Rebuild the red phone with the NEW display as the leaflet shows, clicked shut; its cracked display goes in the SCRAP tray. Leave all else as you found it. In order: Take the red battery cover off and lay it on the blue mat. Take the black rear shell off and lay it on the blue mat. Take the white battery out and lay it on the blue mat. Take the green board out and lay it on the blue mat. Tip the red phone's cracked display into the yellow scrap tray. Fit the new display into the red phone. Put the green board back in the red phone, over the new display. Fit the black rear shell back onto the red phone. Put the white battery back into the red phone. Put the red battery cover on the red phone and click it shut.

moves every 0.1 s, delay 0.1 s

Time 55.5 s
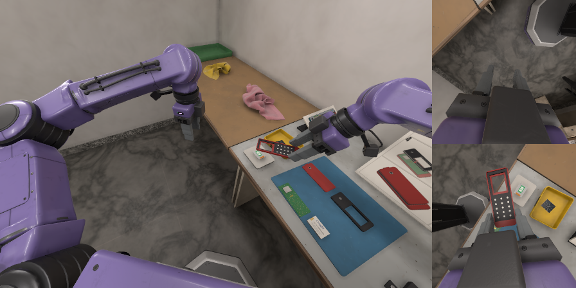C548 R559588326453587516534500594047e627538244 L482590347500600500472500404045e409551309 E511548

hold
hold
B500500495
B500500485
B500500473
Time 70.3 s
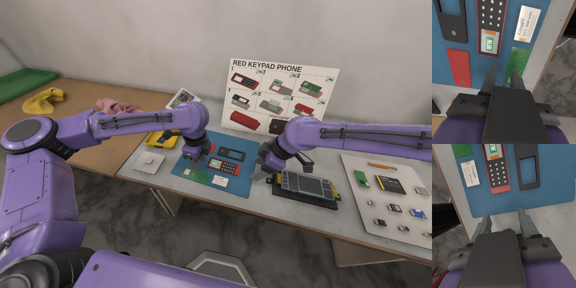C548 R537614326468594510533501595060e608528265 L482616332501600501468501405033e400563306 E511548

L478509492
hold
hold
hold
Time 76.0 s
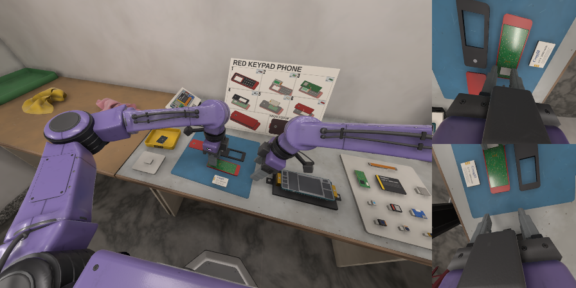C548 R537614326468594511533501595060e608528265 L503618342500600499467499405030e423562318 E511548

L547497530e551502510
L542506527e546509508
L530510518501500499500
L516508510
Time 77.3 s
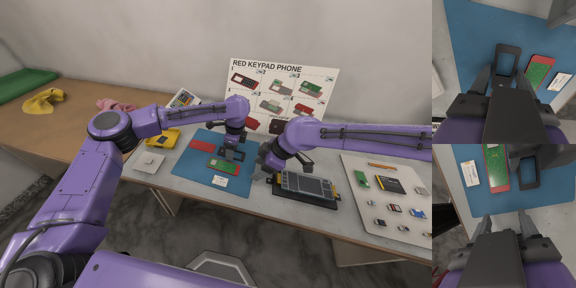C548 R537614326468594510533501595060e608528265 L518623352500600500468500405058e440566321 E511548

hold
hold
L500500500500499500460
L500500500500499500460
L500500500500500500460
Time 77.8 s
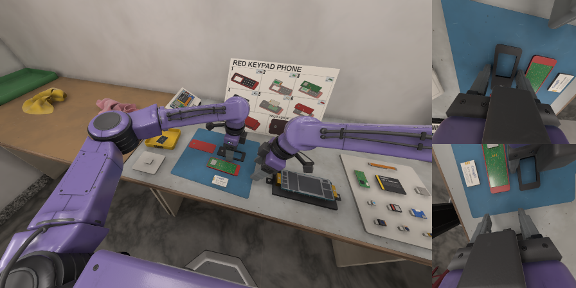C548 R537614326468594510533501595060e608528265 L518624352500600500468500405048e440566321 E511548

L500500500500500500490
L500499500500500500490
L500497500500500500490
L499493499
L497485494
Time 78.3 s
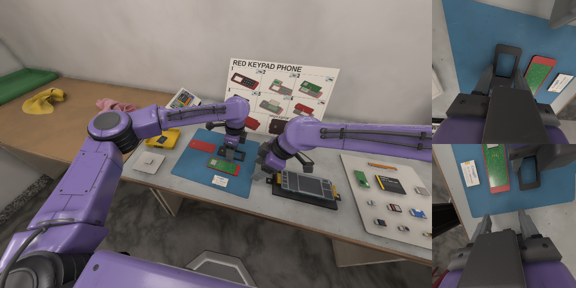C548 R537614326468594510533501595060e608528265 L518623352500600500469500405048e440565321 E511548

L493479486e489490498
L486480472
L481487460500501500500
L480497459
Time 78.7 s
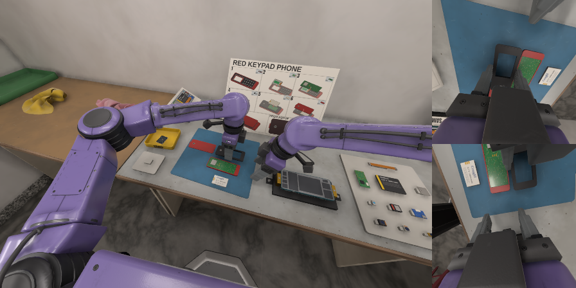C548 R537614326468594510533501595060e608528265 L514617343501600501468501405048e434561320 E511548

L483504465
L489508478e486503498
L494509489
hold
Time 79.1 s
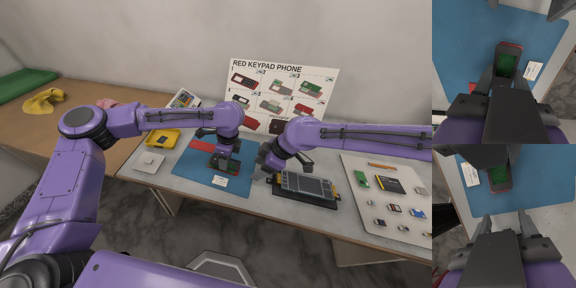C548 R537614326468594510533501595060e608528265 L511619336500600500468500405048e428561319 E511548

hold
L500501499
hold
hold
hold
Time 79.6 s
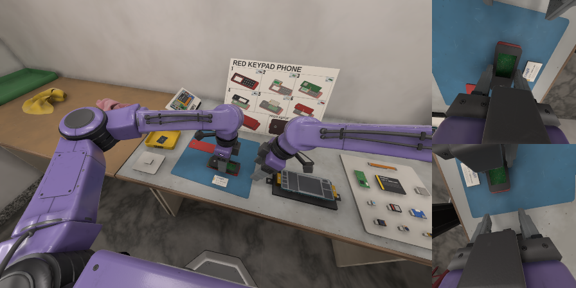C548 R537615326468594510533501595060e608528265 L511620336500600500468500405048e428562319 E511548

L495502502
L491504504500501500500
L491505504
hold
L498504501
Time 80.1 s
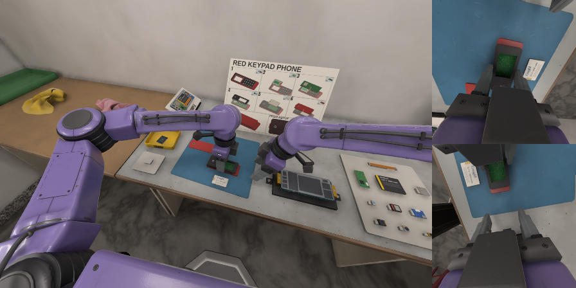C548 R537615326468594510533501595060e608528265 L508621337500600500467500406048e426563319 E511548

L500506500
L500509500
L500511500
L500513500
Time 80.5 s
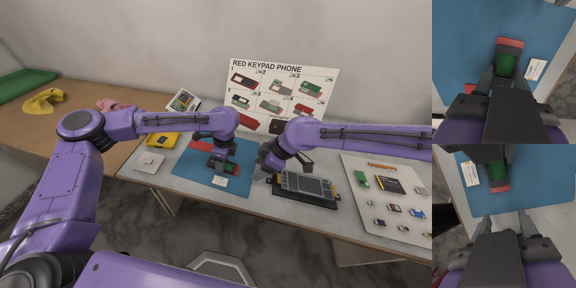C548 R537614326468594511533501595060e608528266 L508622337500600500467500406048e426563319 E511548

L500516500
hold
hold
L500510500
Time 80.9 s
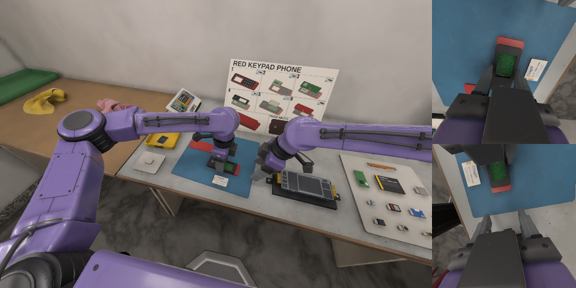C548 R537614327468594511533500595060e608528266 L508622338500600501467501406048e426563320 E511548

L500505500e498504500
L500499500e499502500
L500495500
L500494500
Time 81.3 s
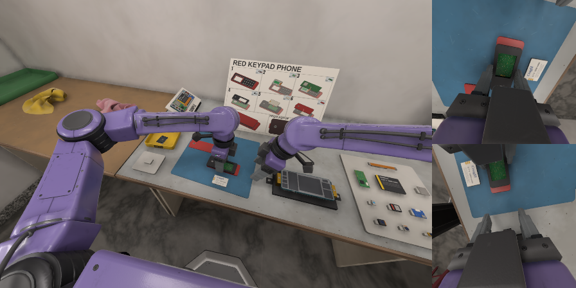C548 R537614326468594510533501595060e608528265 L508622337500600500467500406048e426563319 E511548

hold
hold
hold
hold
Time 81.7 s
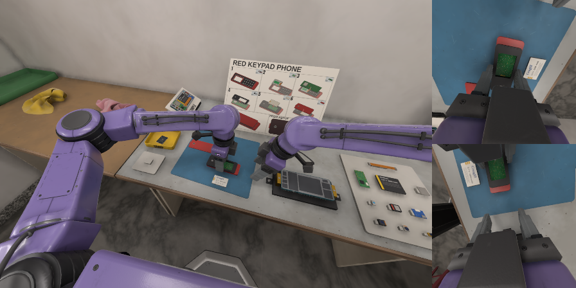C548 R537614326468594510533501595060e608528265 L508621337500600500467500406048e426563319 E511548

hold
L500502499
L500504499
L500505500
L500503500500500500510
L500501500500500500508
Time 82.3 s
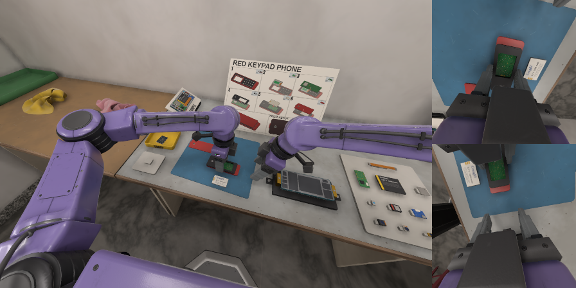C548 R537615326468594510533501595060e608528265 L508622337500600500467500406057e426563319 E511548

hold
L500500500
hold
L500497500
L500493499
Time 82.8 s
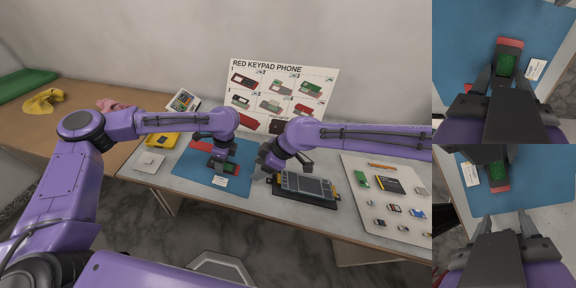C548 R537615326468594510533501595060e608528265 L508622337500600500467500406056e426563319 E511548

L499487492
L498483483500499500488
L495485468e493490496
L494492458
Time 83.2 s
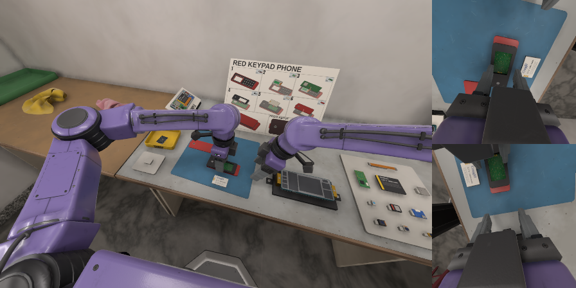C548 R537615326468594510533501595060e608528265 L508618332500600500468500405044e425560318 E511548

L494501458
L495507467
L497508480
L499505490
